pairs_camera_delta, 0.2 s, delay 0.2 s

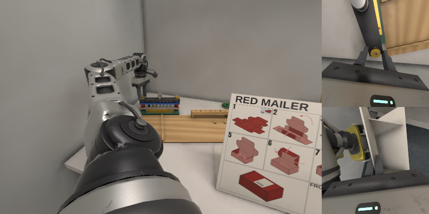R 225 270 -11, -54 62 57, 83 31 45, 3. L -111 -65 720, 0 88 48, -45 43 -78, 40. Base. Head 74 29. Camera 406, 0 -88 -48

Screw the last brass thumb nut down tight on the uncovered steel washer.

R: position x=+0 y=-1 z=-1 rotation rx=-0.1 ry=-0.2 rz=+0.3 grip=-3 | L: position x=+0 y=-26 z=-20 rotation rx=+0.0 ry=-0.2 rz=-0.2 | base forward=+0 left=+0 turn_left=+0.0
